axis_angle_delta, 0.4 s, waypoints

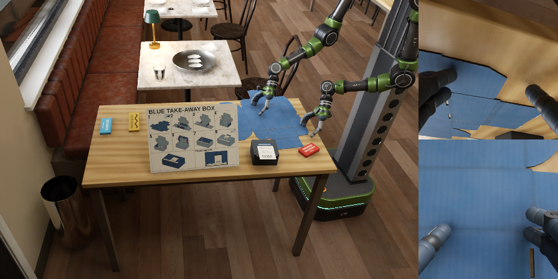R 609 -74 23, 48 1 -88, 8 -100 3, 79, tips 0 -49 146, 12 48 147, -12 45 146. L 402 163 24, 49 2 -87, -10 99 -3, 77, tips 0 49 146, 12 -41 147, -12 -48 147. Base. Camera 1266 1471 1173, -18 -74 -65, -98 21 3

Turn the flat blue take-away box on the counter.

right position: -0.1 0.2 1.5; rotation: -0.02 0.33 0.94 5.8; gripper: 6.3; thumb: 0.0 1.1 -0.9; index: 0.0 -1.1 -1.0; middle: 0.0 0.0 0.1
left position: -0.4 -2.9 3.5; rotation: -0.49 0.33 0.80 9.7; gripper: 6.4; thumb: 0.0 -1.1 -1.0; index: 0.0 -0.5 0.0; middle: 0.0 1.1 -1.1
base: 0.0 0.0 0.0
